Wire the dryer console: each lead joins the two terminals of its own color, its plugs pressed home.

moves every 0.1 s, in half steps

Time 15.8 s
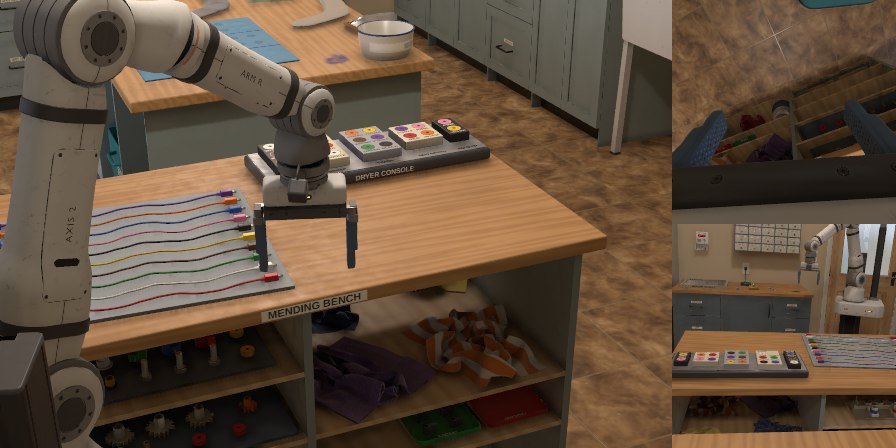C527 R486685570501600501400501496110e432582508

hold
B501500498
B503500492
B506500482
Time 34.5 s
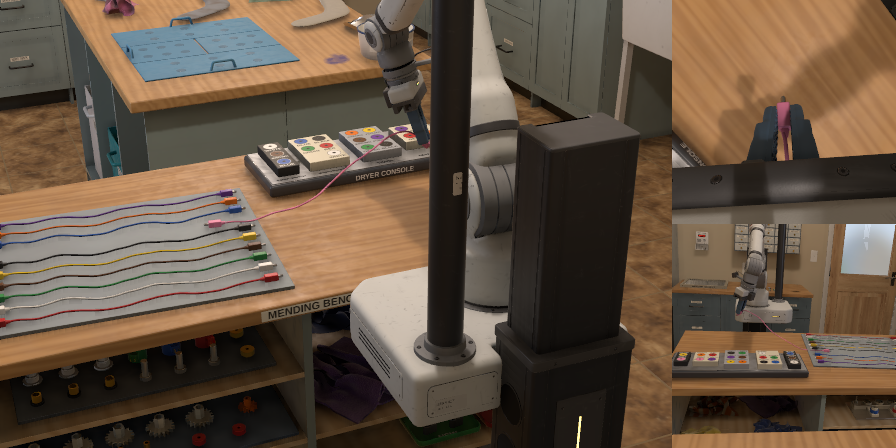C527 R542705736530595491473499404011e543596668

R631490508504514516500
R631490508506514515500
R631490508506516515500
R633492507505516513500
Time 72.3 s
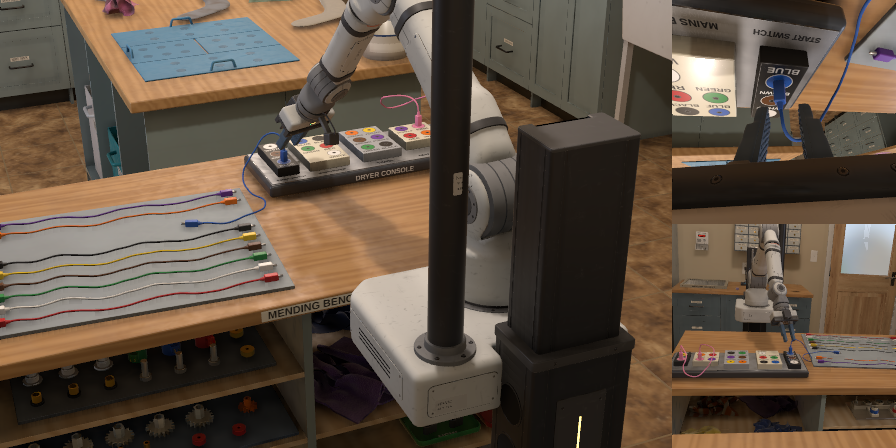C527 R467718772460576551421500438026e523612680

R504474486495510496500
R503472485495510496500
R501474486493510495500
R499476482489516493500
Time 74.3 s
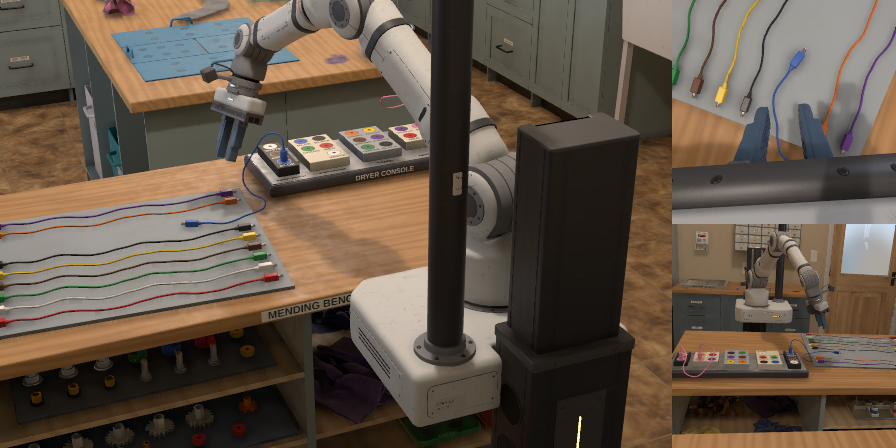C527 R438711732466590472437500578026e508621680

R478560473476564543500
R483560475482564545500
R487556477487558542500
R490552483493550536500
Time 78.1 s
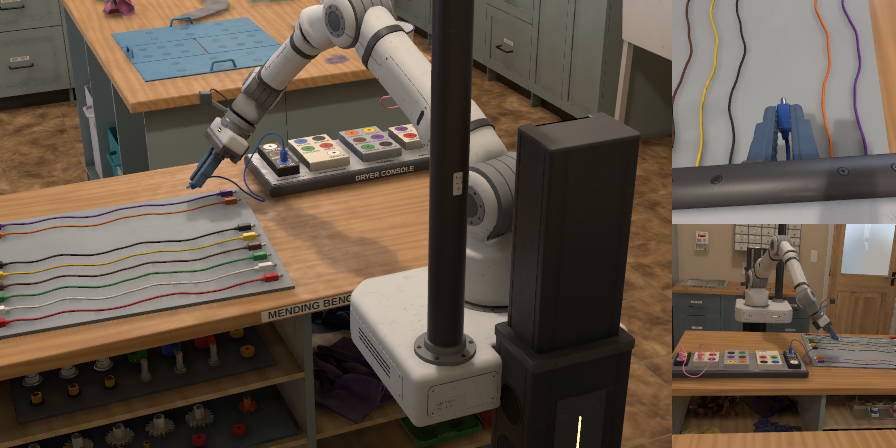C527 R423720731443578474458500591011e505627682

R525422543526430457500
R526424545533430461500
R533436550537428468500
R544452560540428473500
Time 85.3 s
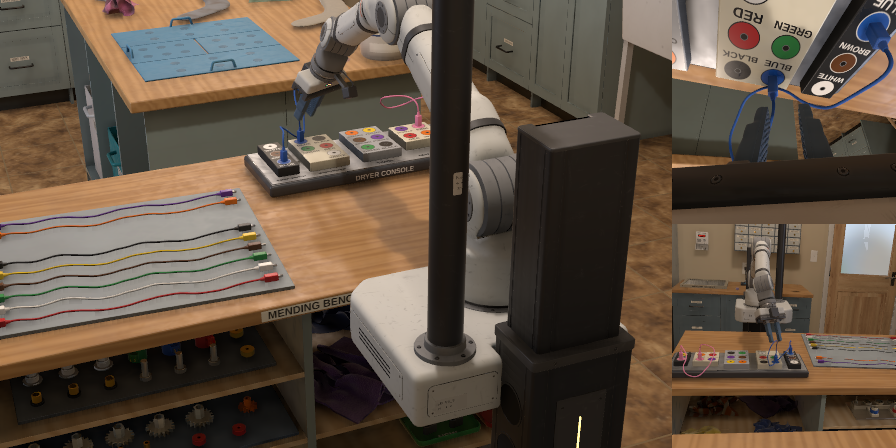C527 R475710798464587534432501427026e527629695

R458454427478458473500
R443476415477450464500
R430492406478446457500
R426498397480444454500
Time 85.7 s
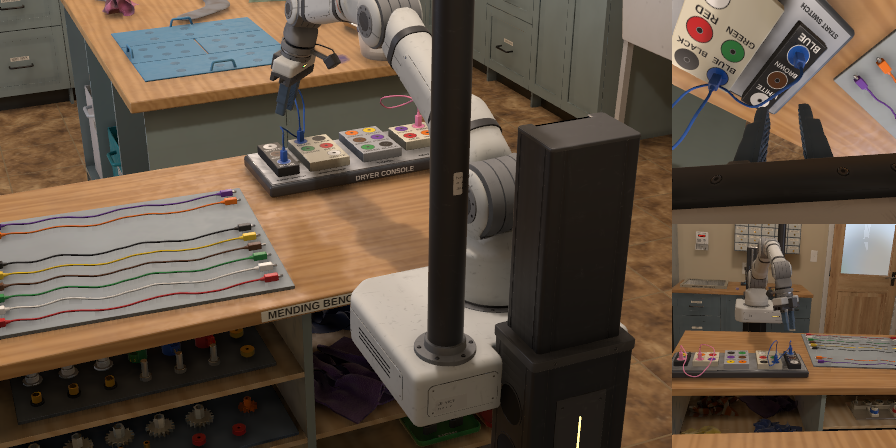C527 R464703780480597509462501408026e517632692

R426502397487442452500
R423504401491442452500
R425514409496444452500
R434528420501446453500
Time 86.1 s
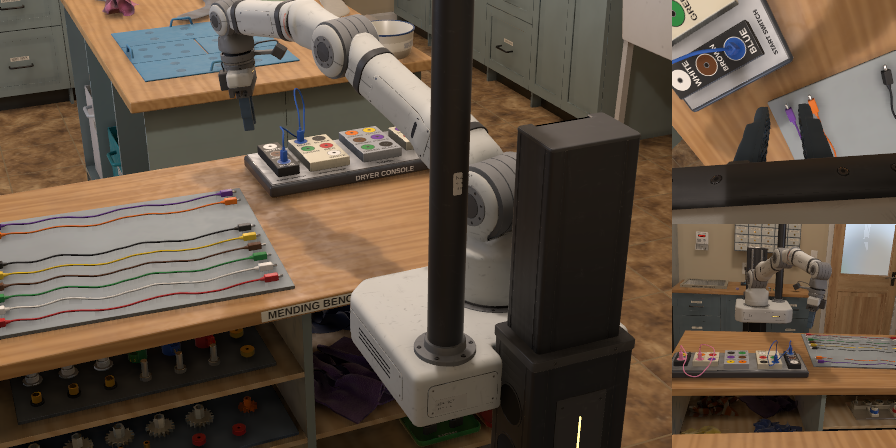C527 R447705759514599501504500400026e498643686

R444546433508448457500
R450562445511450459500
R458570455511454464500
R465568467513460470500
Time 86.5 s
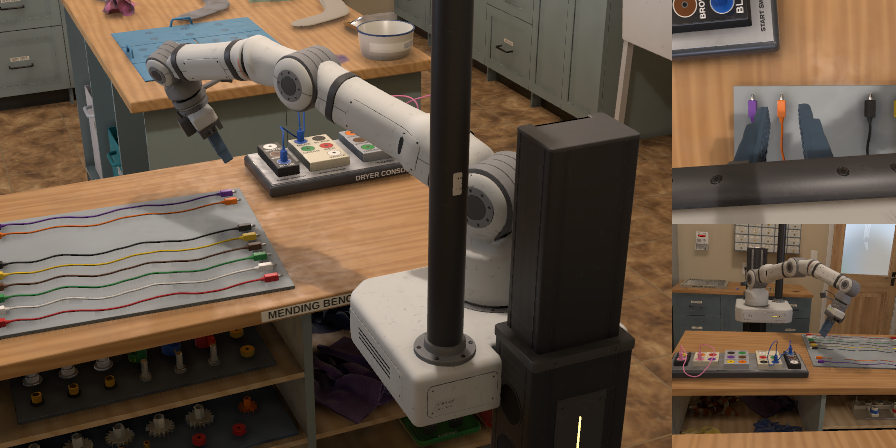C527 R436717746541589518541500409026e483652676

R470554480512468477500
R473536493510478485500
R480520502505488493500
R492506502
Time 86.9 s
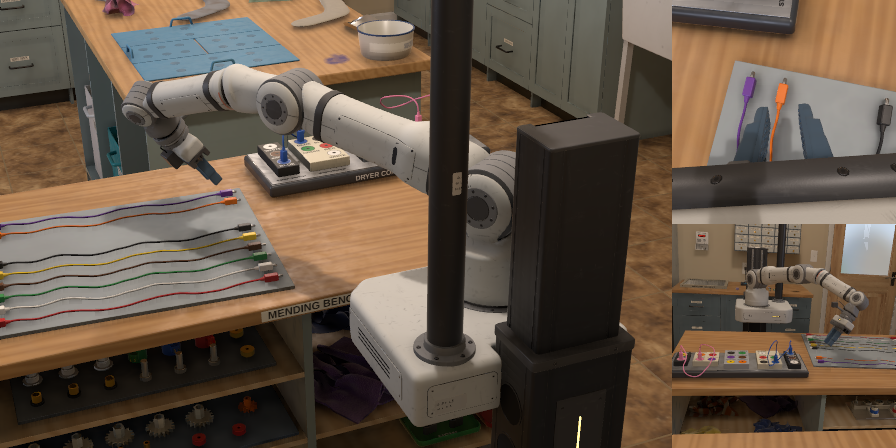C527 R431726744547582532557500418026e477661671

R498500501
hold
hold
R507510505501500497500
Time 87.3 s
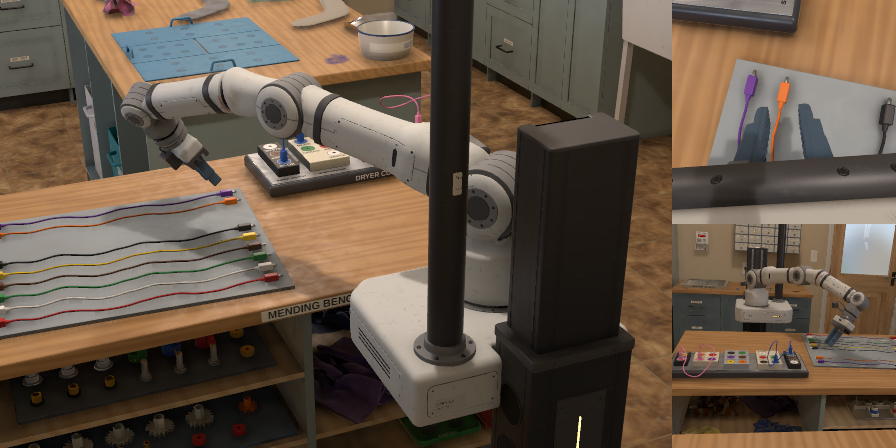C527 R430726744547582532557500418026e477662671

R512524509504500495500
R521542516507500492500
R526550522507500489500
R526550522507500492500
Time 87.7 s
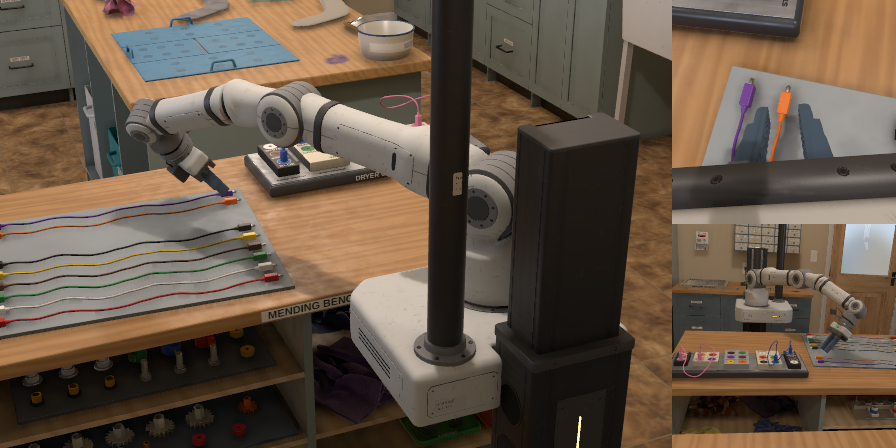C527 R434734747552578536557500418026e477667673

R521542516504500495500
R514528508502500496500
R507516505
R504508502
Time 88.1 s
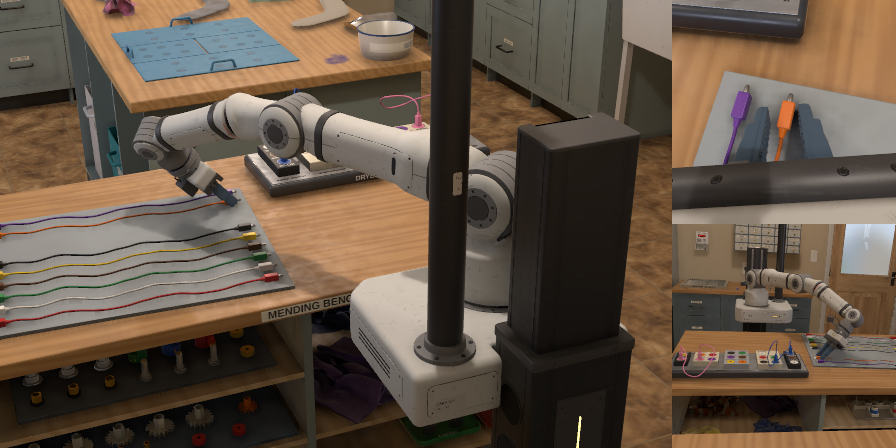C527 R437741750554575537557500418026e477672674

hold
hold
hold
R503504501498500501474
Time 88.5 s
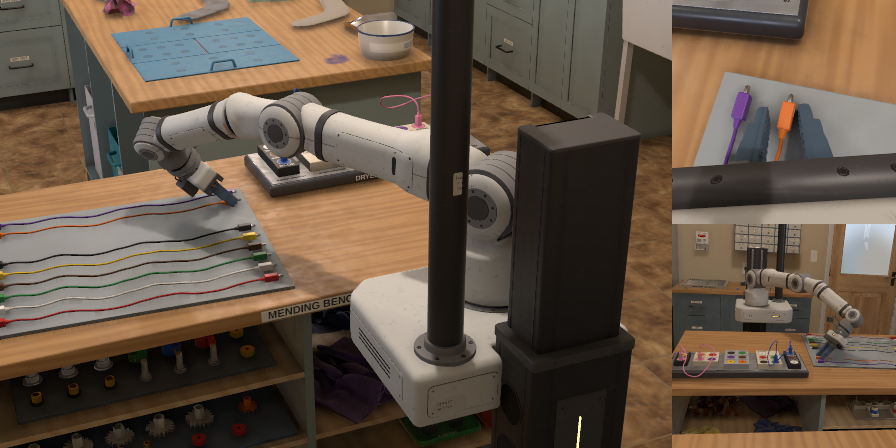C527 R438741750554575538557500418026e477671674

hold
hold
hold
R501504497499500498500
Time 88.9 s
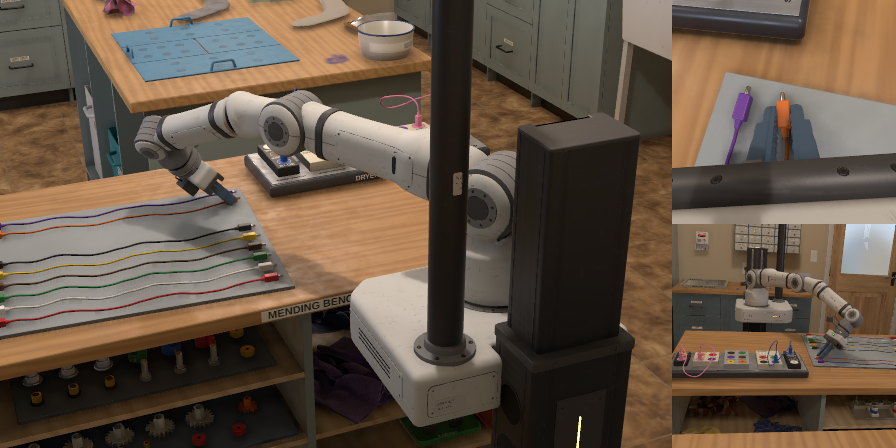C527 R438741750554576537557500418011e477671674

hold
R501500497
R501488497
R505466497499504503500
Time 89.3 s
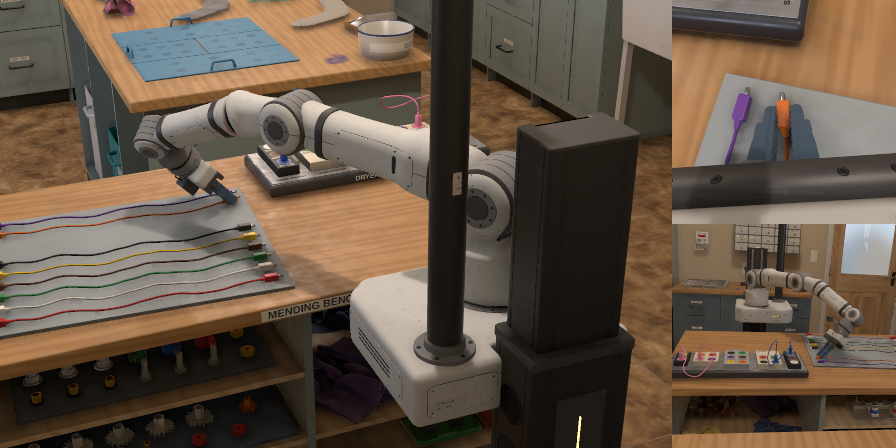C527 R438739750554575537557500418011e477670674

R517438497497510506500
R530414497492514514500
R543394494489520520500
R559386490486526524500
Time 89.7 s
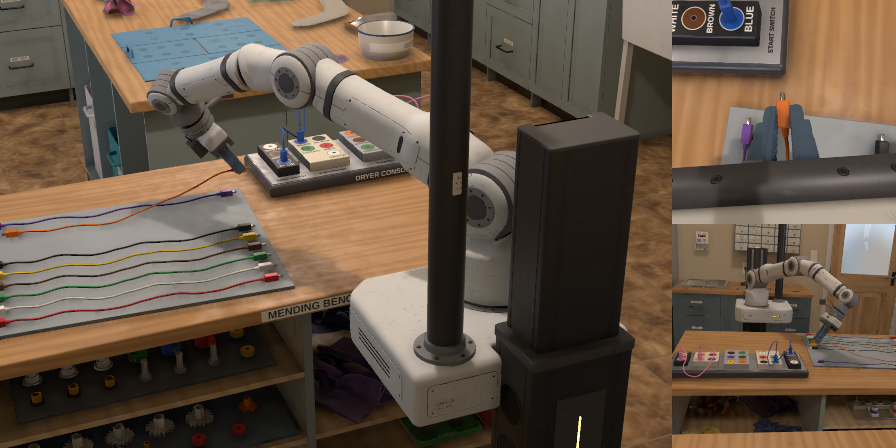C527 R445720749549583526546501411011e483650675

R574392488487528526500
R589410486487526526500
R608434480491524524500
R624460475493520520500
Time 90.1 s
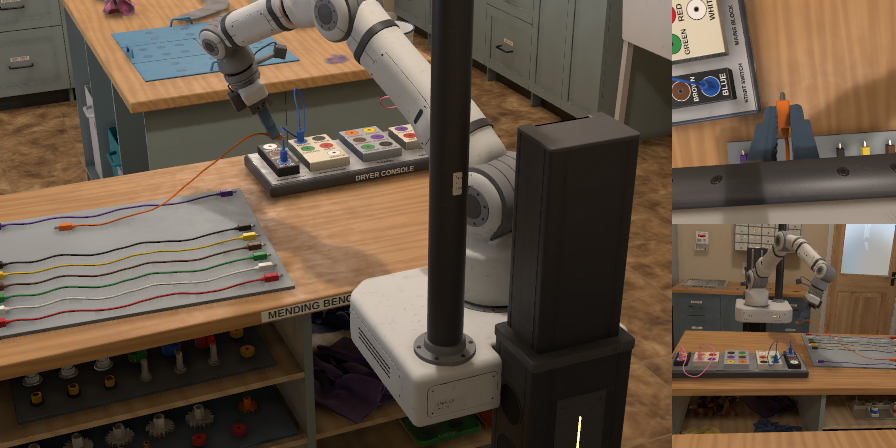C527 R466703745535593511528501404011e501621674

R638480472494518517500
R647492471496516516500
R651496470496516516500
R651496470496516516500
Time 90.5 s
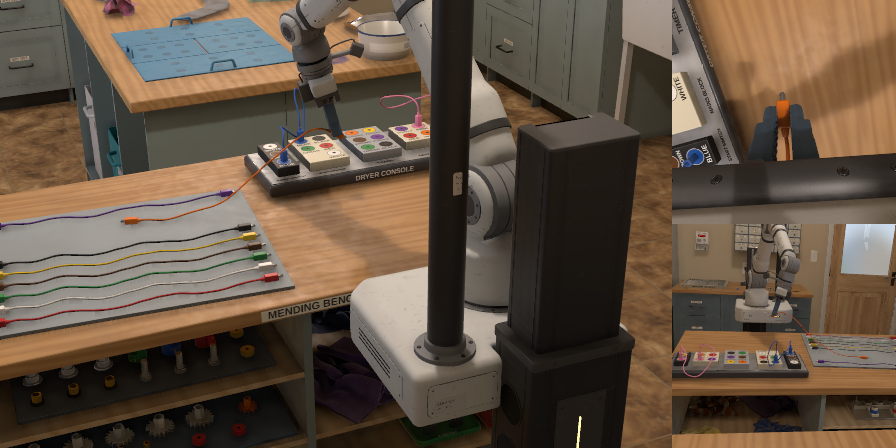C527 R499701739523597504516501401011e523601667

R649498471497516515500
R649498471497516515500
R648496469497516515500
R651496470497514515500
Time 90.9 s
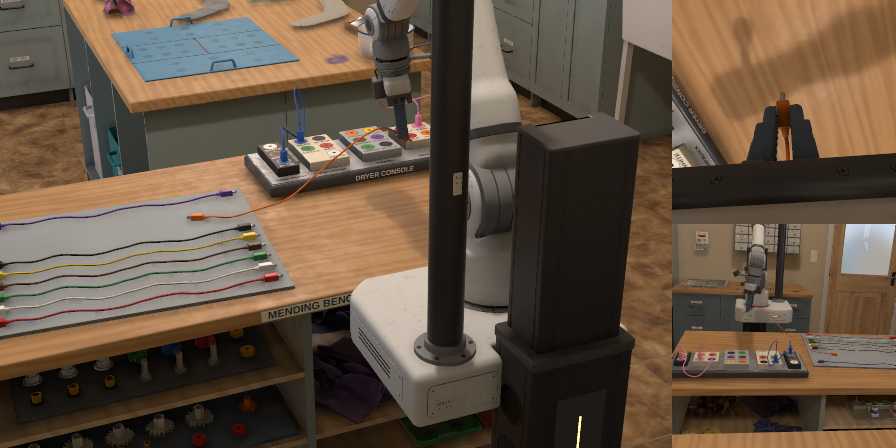C527 R531700733511599501504500400011e543591659

R649496471499514514500
R649496471500516516500
R649496471500516516500
R650496472500516516500
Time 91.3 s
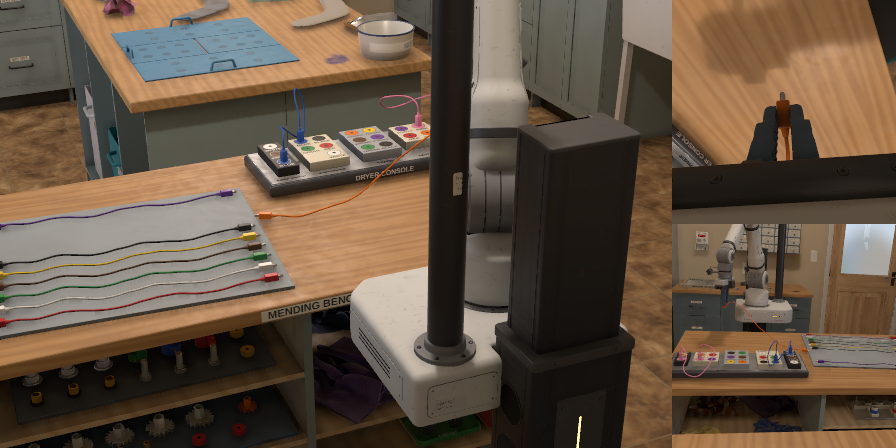C527 R564699726498600501493500400011e558586652

R646496474500516516500
R624498483502516515500
R586500502503516517500
R535502529504516519500
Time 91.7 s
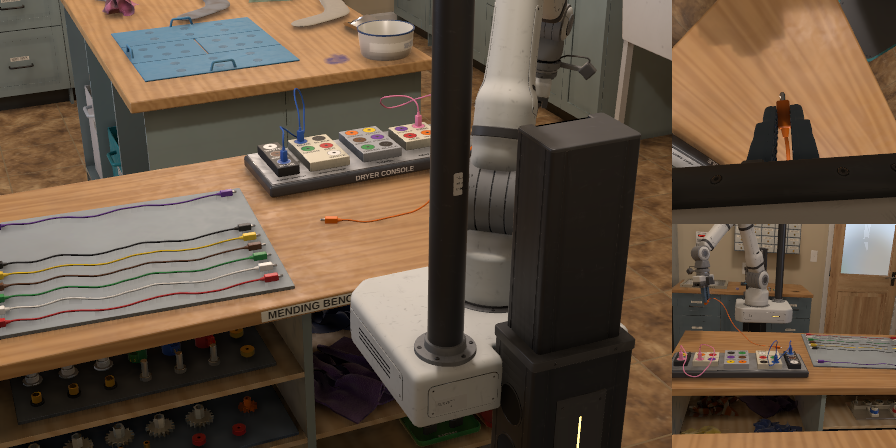C527 R588699724485599503480500402011e570587651

R478504559504518519500
R435504581505520520500
R411504590507520521500
R401504593507522521500
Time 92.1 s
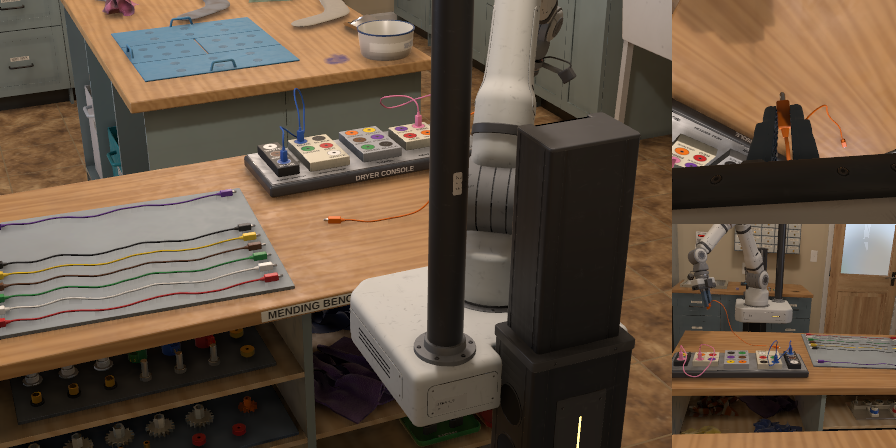C527 R573700742472595510466500406011e570591660

R398504595510522522500
R396506596510520522500
R395506594512520521500
R395506594512522521500
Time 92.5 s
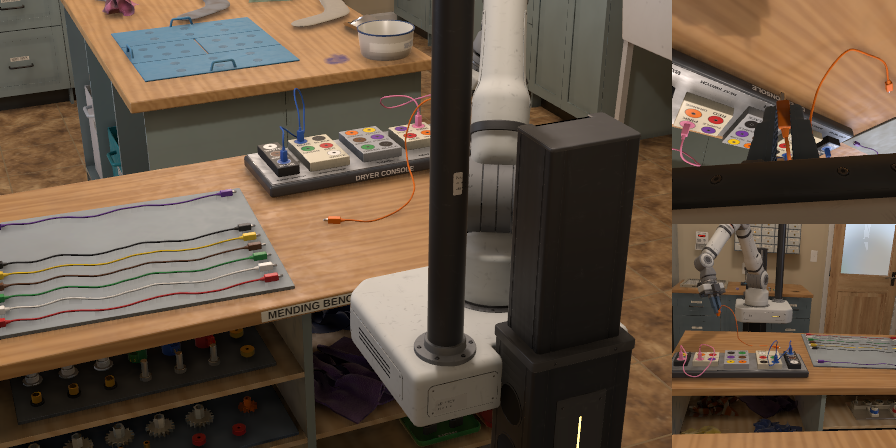C527 R551701762460589522452500413011e565597671

R397506593514522520500
R397506593514522520500
R397506593514522520500
R395506594515522519500
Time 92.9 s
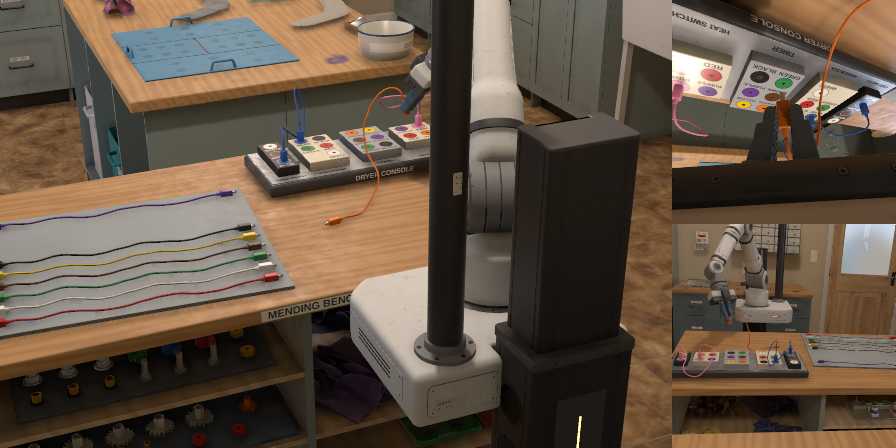C527 R529703782452580537438500422011e558605681

R394506593517520518500
R400506587516520516500
R410504576515518514500
R429502561513514511500
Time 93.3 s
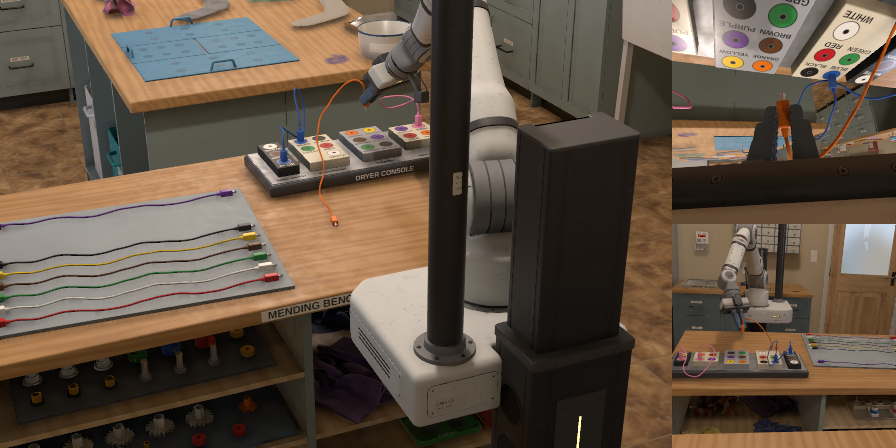C527 R509704800450569552428500431011e548614690

R452502541509510508500
R472500523506506506500
R487498510
hold
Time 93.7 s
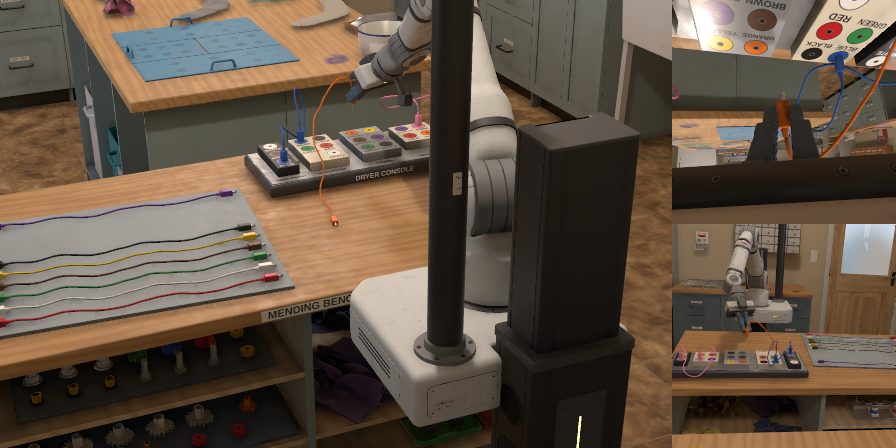C527 R503704805450566556425500434011e545618692

hold
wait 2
R499508507
R498518517
R497532531
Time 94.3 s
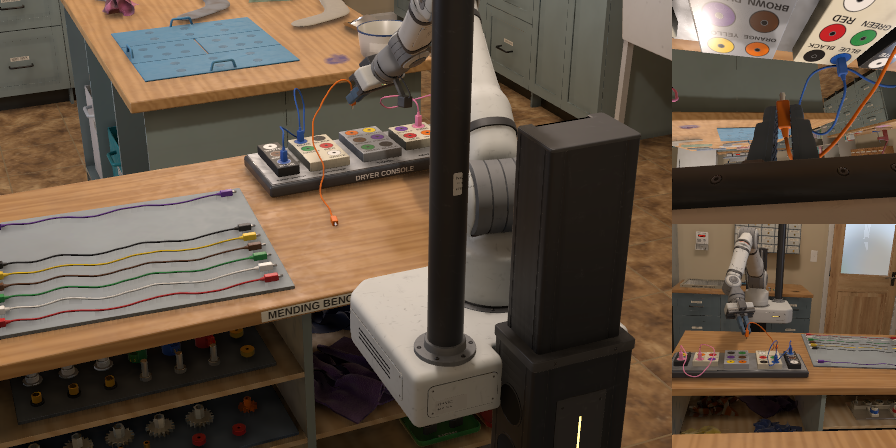C527 R503706806450566556425500433011e545621694

R499542542
R500546544
R498546540
R498542529
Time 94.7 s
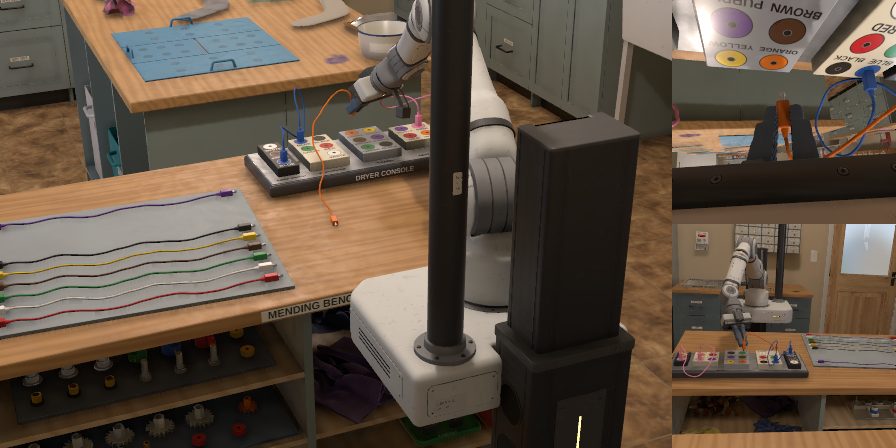C527 R503716815450566556425500433011e544633702

R499538514
R500526504
R500518500
R500512500
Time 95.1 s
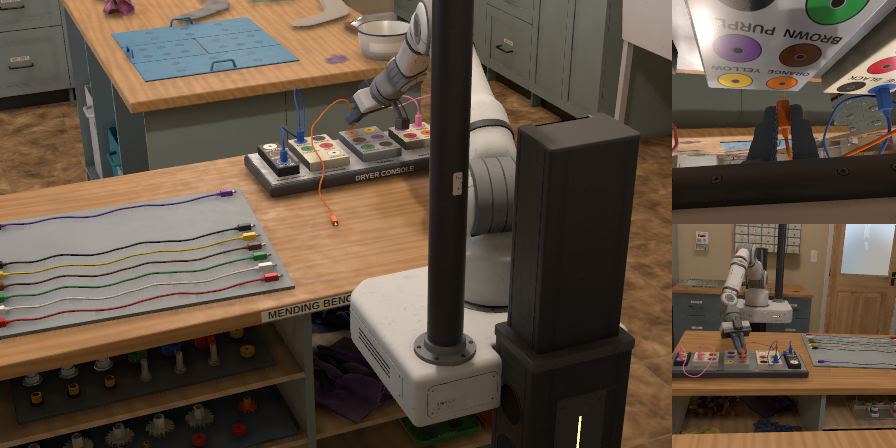C527 R503723817450566556425500433011e544638704

R500510500
R502508499
R501512497
R500514500
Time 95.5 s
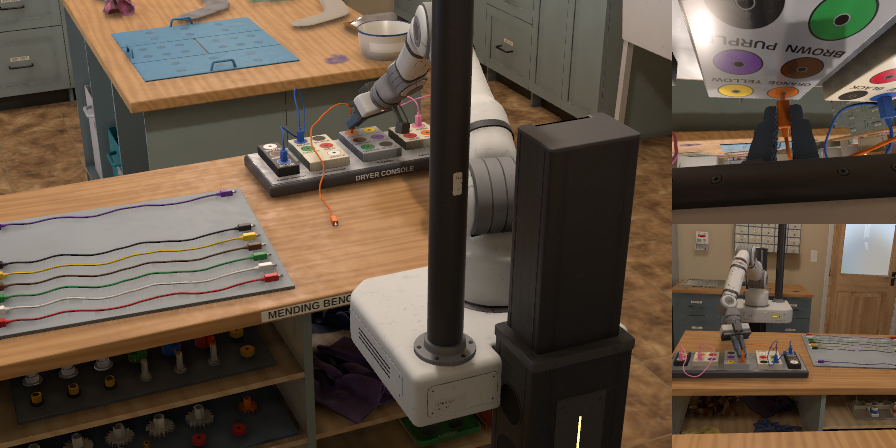C527 R503725817450566556425500434011e544640705

R500518500
R500524500
R502528499
R500532500
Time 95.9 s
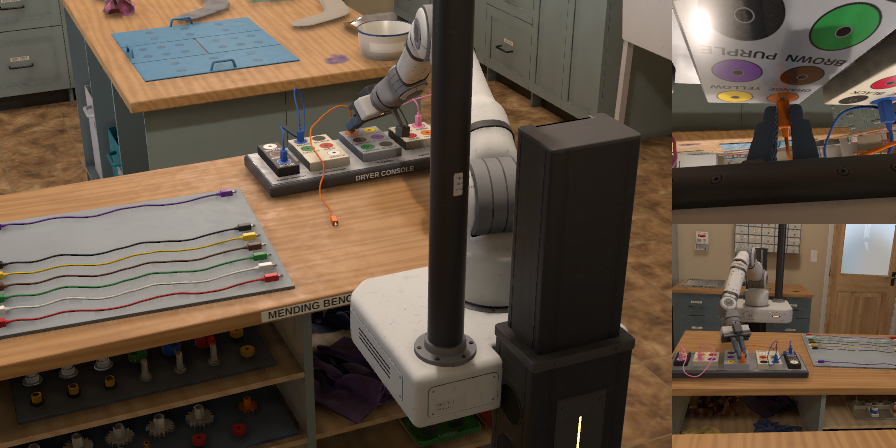C527 R503726817449565557425500433011e544641705

R500532500
R500530500
hold
R500522500
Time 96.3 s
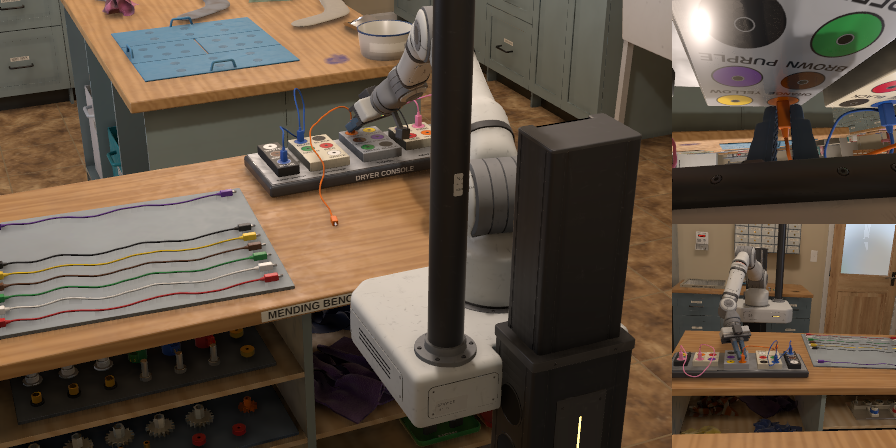C527 R503727817449564557425500433011e544642706

R500514500
R500506500
R500500500
R500498500
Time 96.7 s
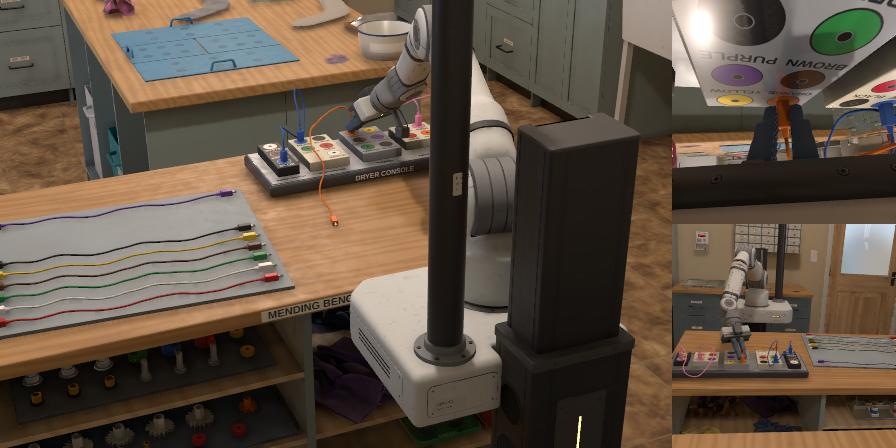C527 R503727817450566556425500433011e544641705

hold
hold
R502498499500500500515
hold
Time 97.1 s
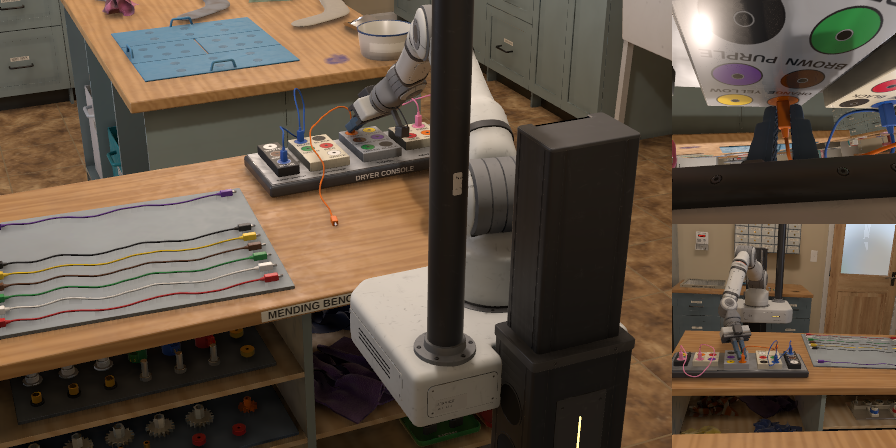C527 R503727818450566556425500433015e544641705

hold
hold
R501498497
R502492496
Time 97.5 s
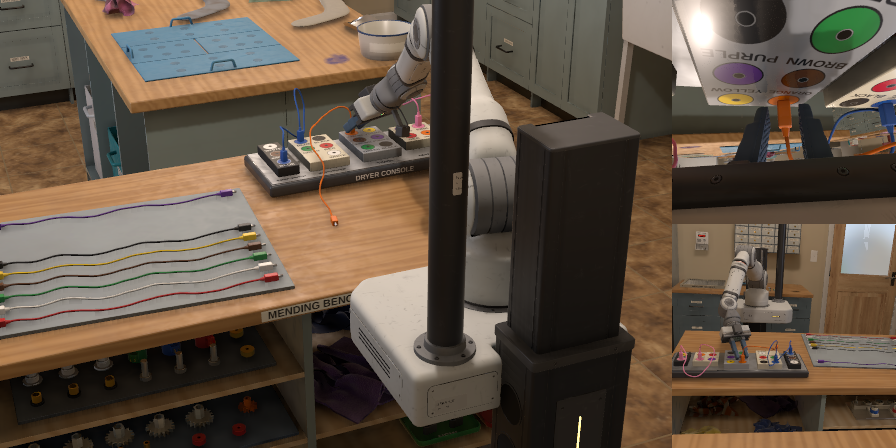C527 R503727817450566556425500433026e544640705

R507476489499502498500
R514460480496506498500
R519442469493512495500
R524430457487522489500
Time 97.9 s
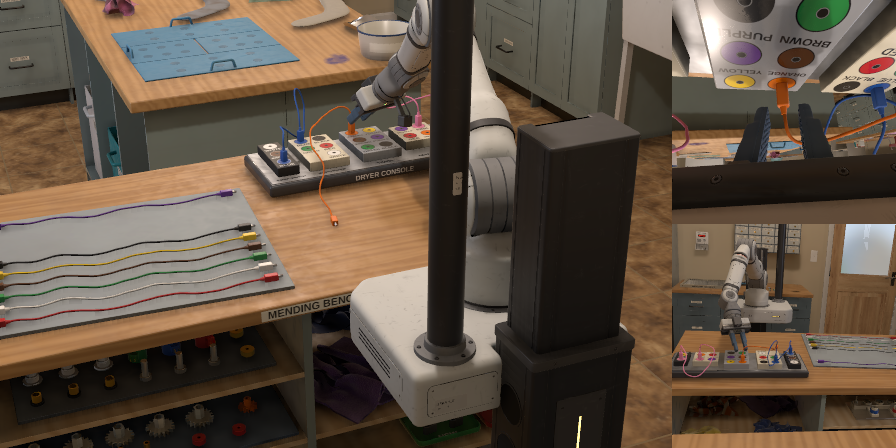C527 R506719813454569557422500437026e544631701

R521432451480528486500
R516450452478532485500
R513466454476534486500
R510472453474536487500
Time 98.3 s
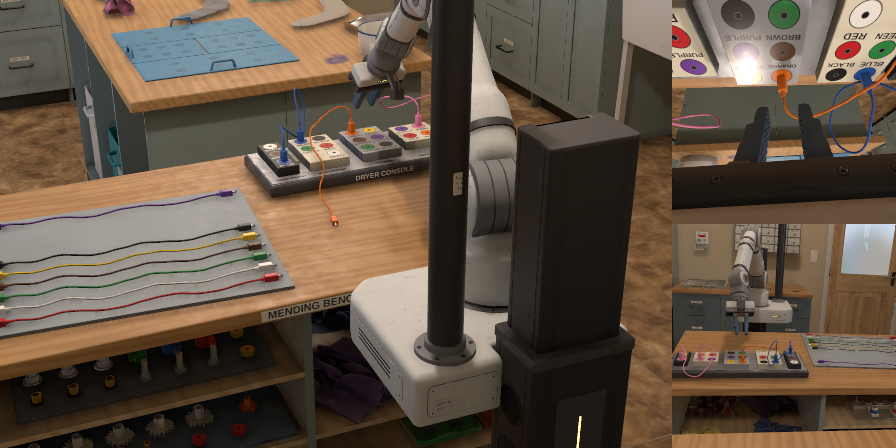C527 R509707803474580553410500456026e541617691

R510480444468542488500
R511490434464548489500
R510496428457556490500
R507498420451562495500
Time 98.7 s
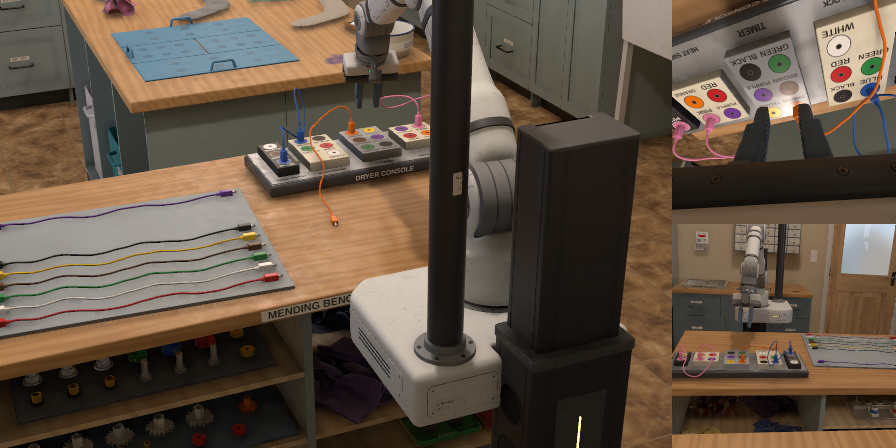C527 R511704789496594535400499491026e537613686

R506500414448564502500
R506500414448566506500
R504500415450566513500
R504500415450564521500
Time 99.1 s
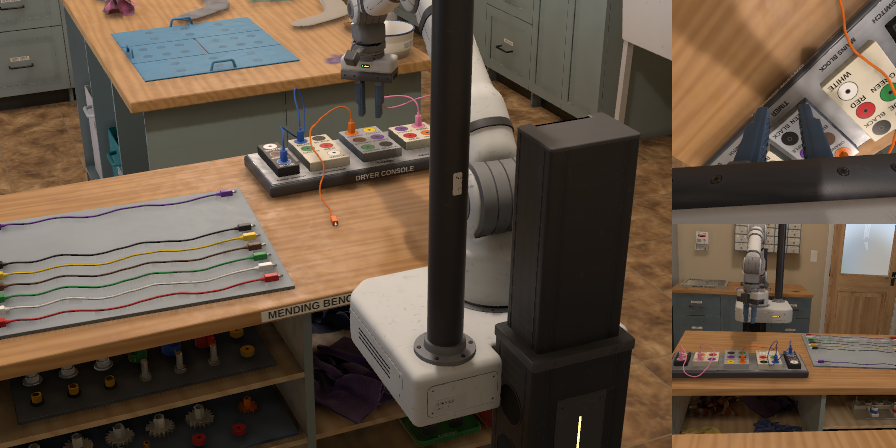C527 R512704771499600499408500539026e536614687

R506504418454564528500
R507510423457566534500
R506522430462566538500
R507534439466564542500
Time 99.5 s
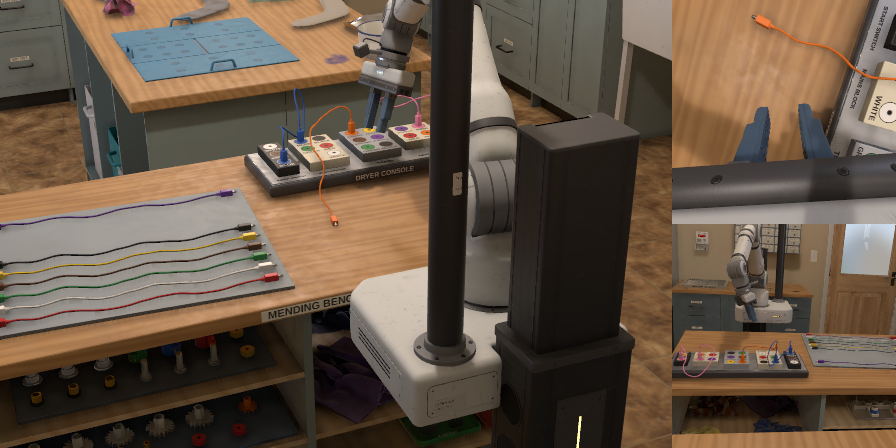C527 R514706754469592476437500578026e545611686

R506548446473564545500
R508558454479566549500
R509560460485560546500
R509554467491552540500
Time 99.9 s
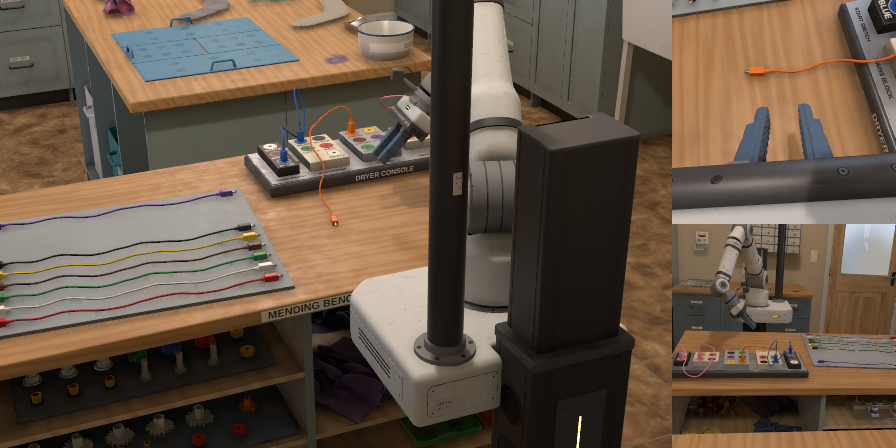C527 R516718744431571486480500598026e557611687

R507540475497540531500
R504526484500526521500
R502512492499514510500
R501504497
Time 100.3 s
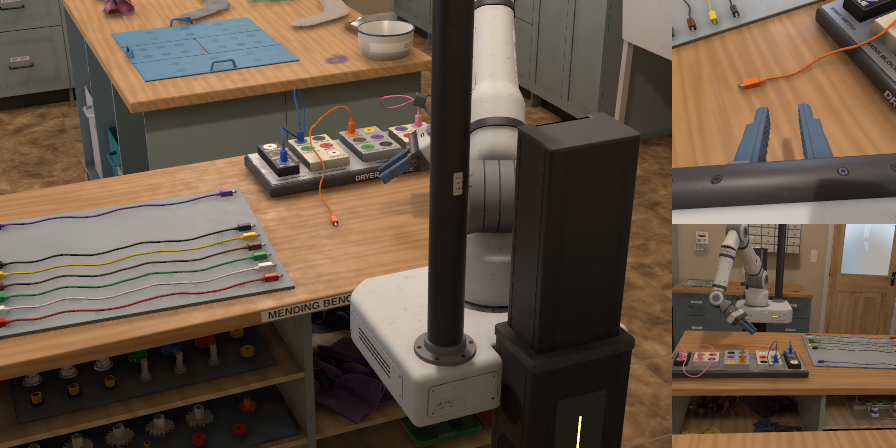C527 R517725740418558501502500600026e562613689

hold
hold
R494502497500490500500
R486504496501476502500
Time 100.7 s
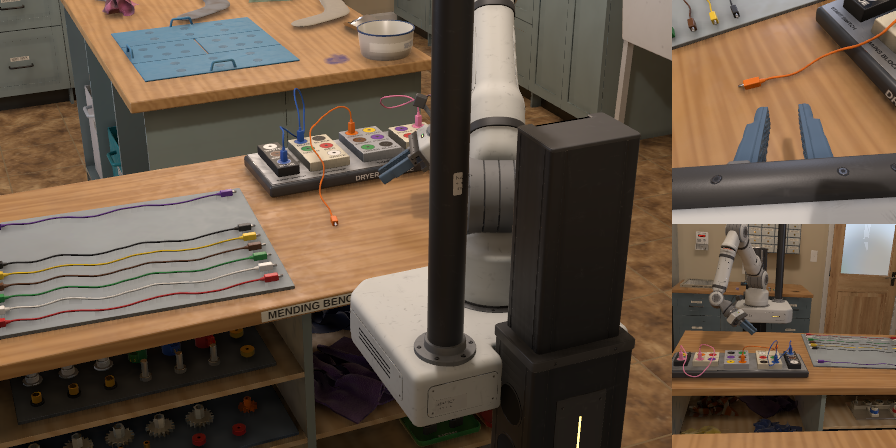C527 R517725740418558499500500600026e561613689

R478508494501460502500
R473510493500448500500
R470512492500440500500
R470512492500438500500
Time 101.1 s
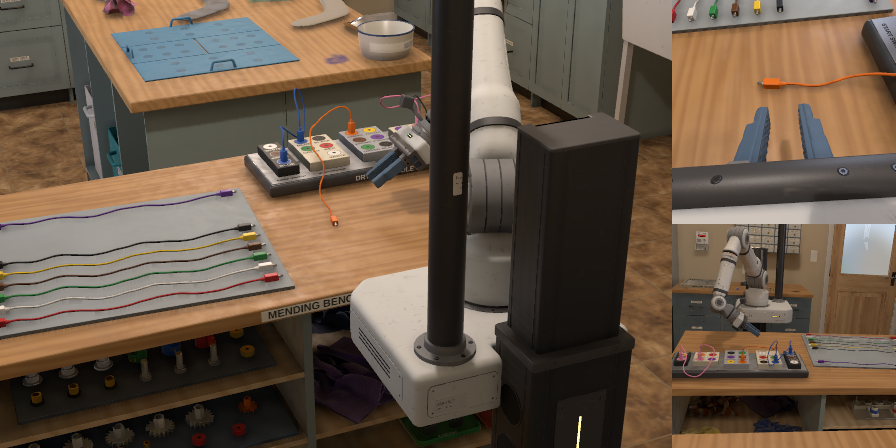C527 R511727738424557470464500593026e556622696

R470512492500438500500
R470512492500440500500
R470512492500440500500
R470510492500438500500
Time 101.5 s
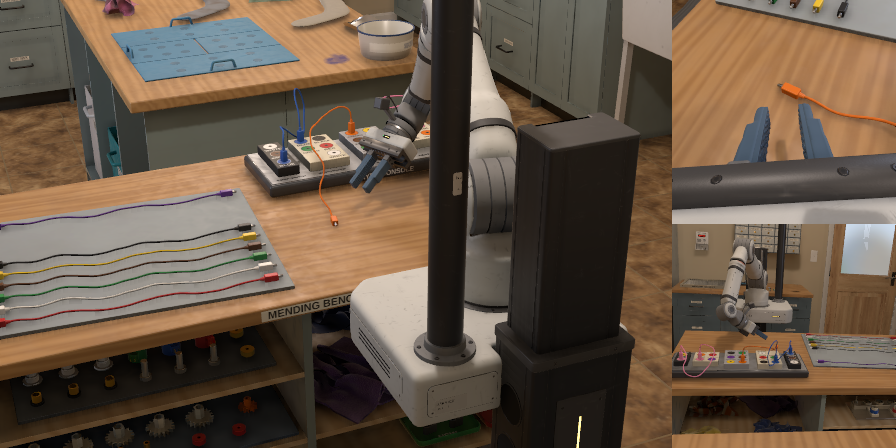C527 R504730737445558439426500567026e545635703

R470510492500438500500
R470512492500440500500
R473512493501440502500
R471512493501440502500
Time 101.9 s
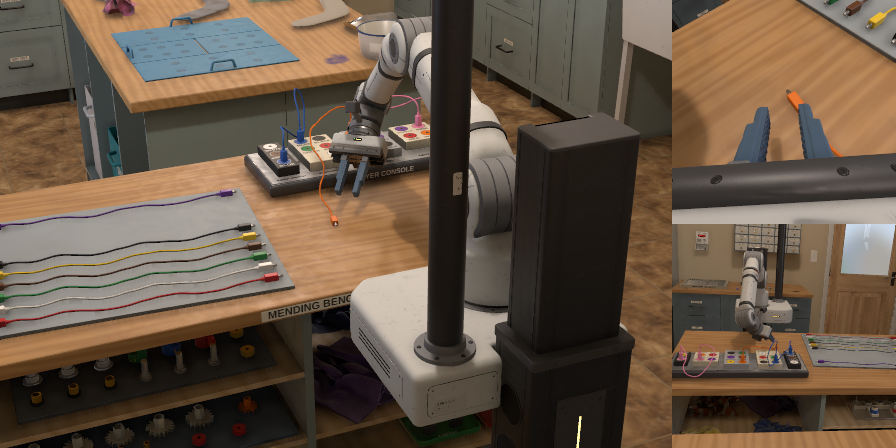C527 R498732735479558421403500526026e531648706

R472512491500442500500
R473514490500444500500
R483522482500458500500
R494528473500476500500
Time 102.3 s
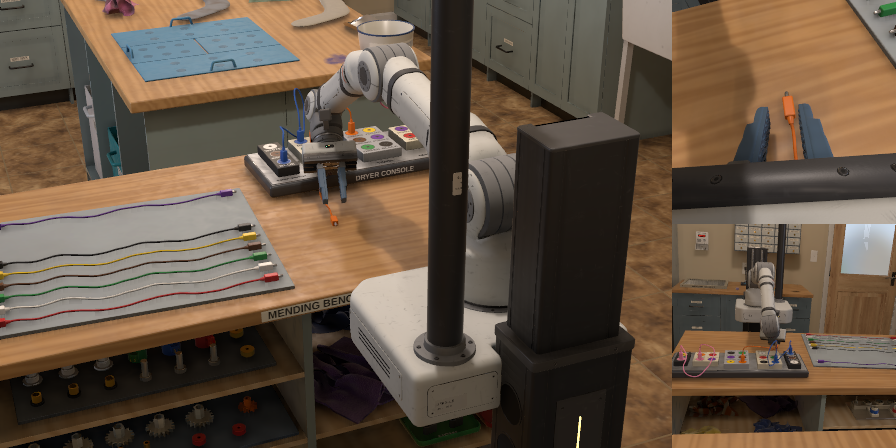C527 R492736732511558419401500486026e518659704

R502530471500490500500
R504528475500496500500
R502522483
R501514490
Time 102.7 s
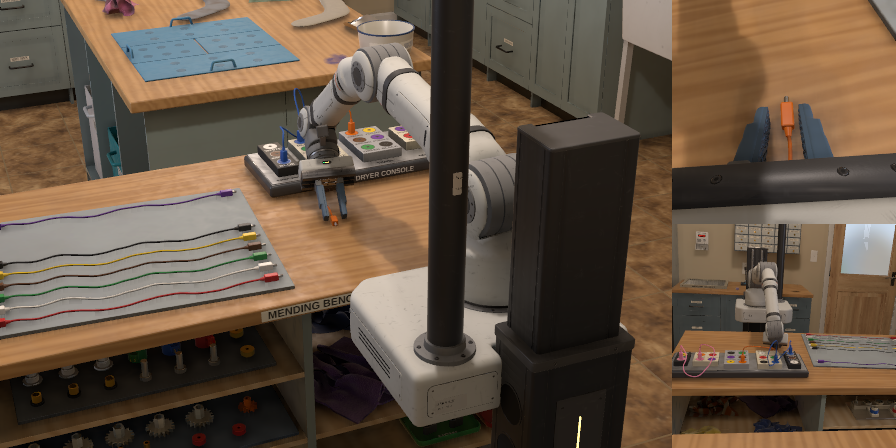C527 R493742727515558420402500481026e516658703

hold
R502502499
hold
hold
R500502500500500500474
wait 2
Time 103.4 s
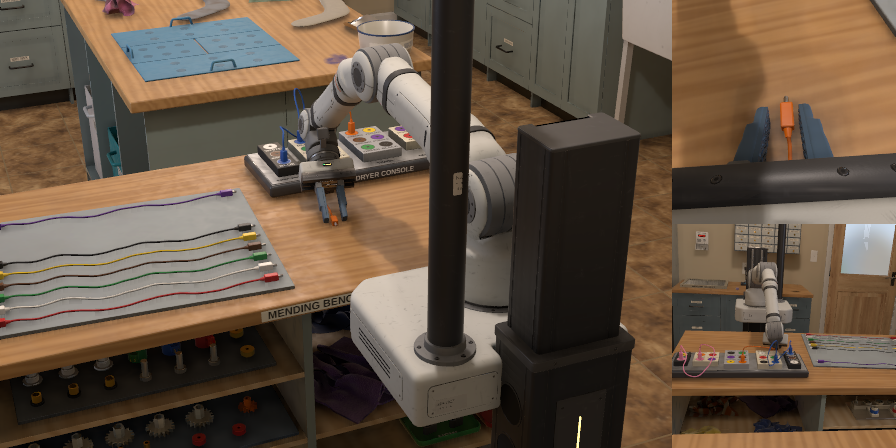C527 R493743727515558420402500481026e516658703

hold
hold
hold
R499498498
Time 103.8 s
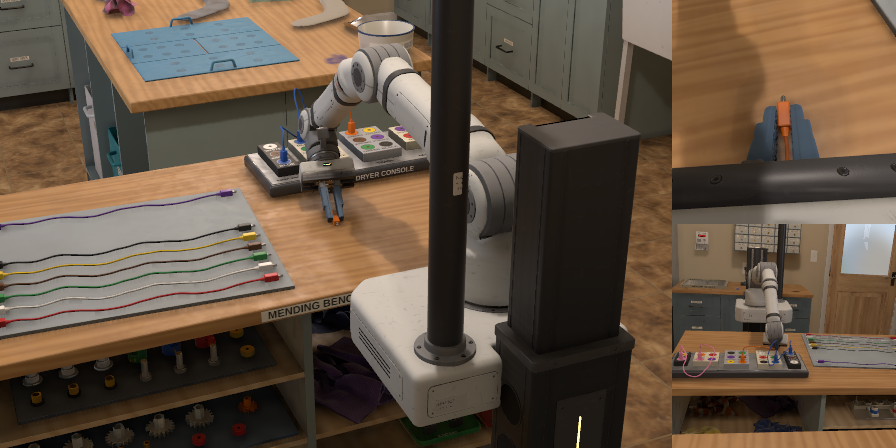C527 R493743727515558420402500481011e516658703

R499488498503500501500
R501468502508498502500
R505446509514494504500
R512426516525492507500
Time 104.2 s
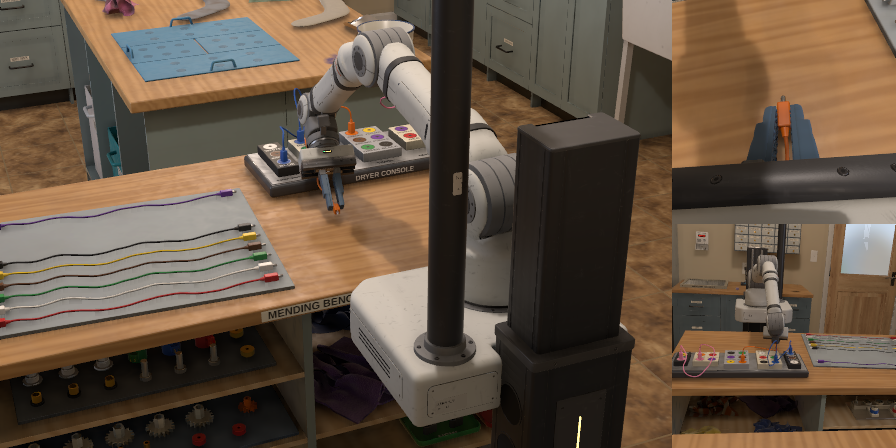C527 R494735728516564425402499478011e517650701

R518410527537488509500
R523396533548484512500
R525392536553480516500
R531398542554480518500
